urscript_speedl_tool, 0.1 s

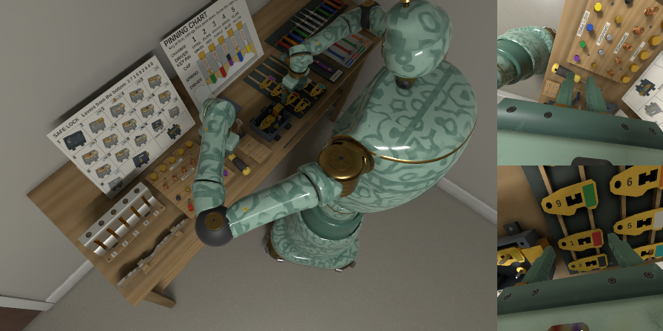R 215 1045 849, 0 100 0, 67 0 75, 88. L -54 903 493, -1 100 0, -87 0 50, 20. Base. Camera 1950, 4 89 45, 100 -4 0

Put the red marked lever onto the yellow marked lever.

speedl(in_tool([-0.002, -0.001, 0.047, 0.00, 0.00, 0.00]), a=5) # right
rq_move(51) # right
speedl(in_tool([0.000, 0.000, 0.000, 0.00, 0.00, 0.00]), a=5) # left
rq_move(209) # left
set_base([0.000, 0.000, 0.00])
